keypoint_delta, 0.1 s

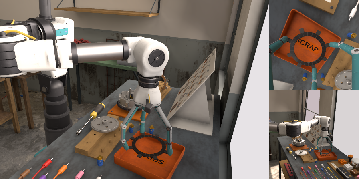R 47 427 561, -1 100 1, -86 -2 51, 126, tips 0 -93 198, 50 30 200, -49 29 200. Base. Camera 482, 2 40 92, 100 -4 0

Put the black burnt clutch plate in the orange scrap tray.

R500505500487501508513501493t500507502i489494500m510493500 B500500500
